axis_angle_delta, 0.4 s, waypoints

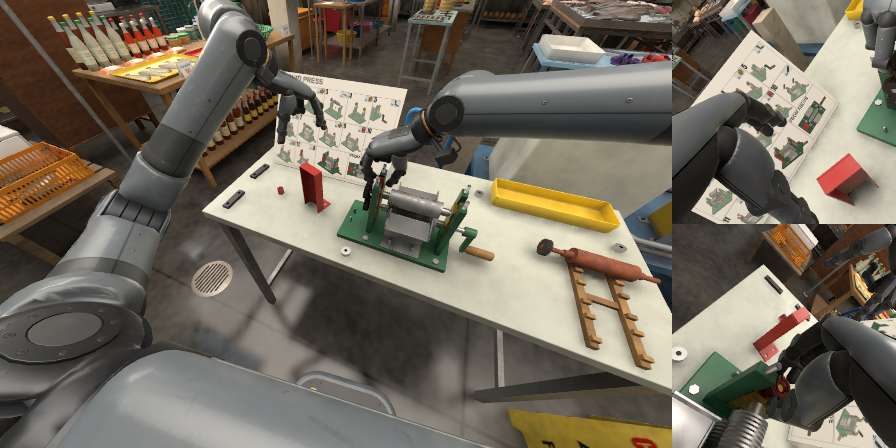R 550 20 978, 12 1 -99, 16 99 2, 26, tips 16 26 123, 25 68 125, 6 68 124, -13 41 63. L 609 229 1040, 0 0 -100, -82 57 0, 96, tips 16 10 122, 29 -105 124, 6 -106 124, -13 -40 67. Base. Head 14 50. Camera 125 19 1311, 62 16 -77, 25 -97 0

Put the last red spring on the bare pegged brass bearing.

right position: 0.2 -0.6 5.3; gripper: 2.6; thumb: 0.1 -0.1 0.0; index: -0.1 -0.1 0.0; middle: 0.0 -0.1 0.0; ring: 0.0 -0.1 0.3
left position: 0.1 1.4 -1.9; rotation: 0.55 -0.30 0.78 1.7; gripper: 6.0; thumb: 0.0 -2.3 0.1; index: -0.2 1.9 0.1; middle: 0.0 1.9 0.0; ring: 0.0 0.0 0.1
base: 0.0 0.0 0.0
